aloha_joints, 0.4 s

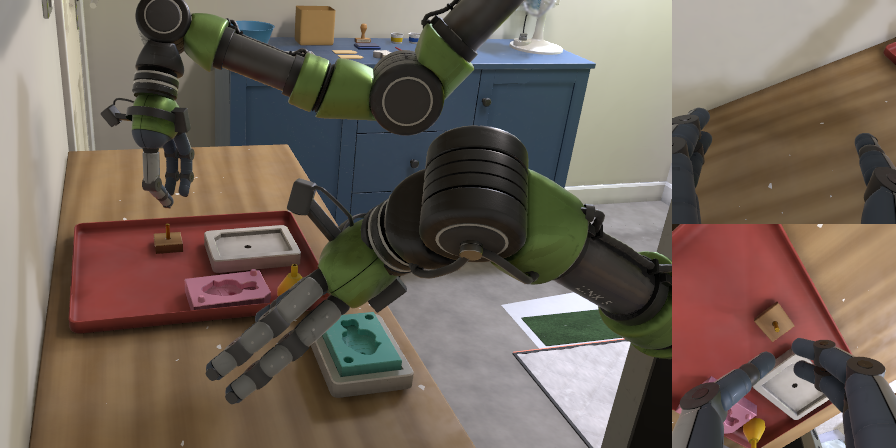R joints 15 30 79 32 -103 113, 619 -328 97, -14 -10 -98, -46 -88 16, 15, tips 0 -17 145, 12 16 146, -12 16 146. L joints 4 -1 122 43 -95 57, 570 160 167, 74 -9 -67, -34 -91 -25, 126, tips 0 75 145, 12 -74 147, -12 -74 147. Torso joints 684. Base. Camera 649 675 532, -24 -87 -43, -97 24 6
[0.068, -0.011, 2.125, 0.742, -1.658, 0.996, 1.00, 0.000, 0.075, 0.145, 0.012, -0.074, 0.147, -0.012, -0.074, 0.147, 0.265, 0.517, 1.372, 0.555, -1.791, 1.971, 0.12, 0.000, -0.017, 0.145, 0.012, 0.016, 0.146, -0.012, 0.016, 0.146, 0.684, 0.000, 0.000, 0.000]

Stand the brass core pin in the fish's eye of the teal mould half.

[0.068, -0.011, 2.125, 0.742, -1.658, 0.996, 1.00, 0.000, 0.075, 0.145, 0.012, -0.074, 0.147, -0.012, -0.074, 0.147, 0.270, 0.521, 1.336, 0.550, -1.762, 1.956, 0.12, 0.000, -0.016, 0.145, 0.012, 0.015, 0.146, -0.012, 0.015, 0.146, 0.684, 0.000, 0.000, 0.000]
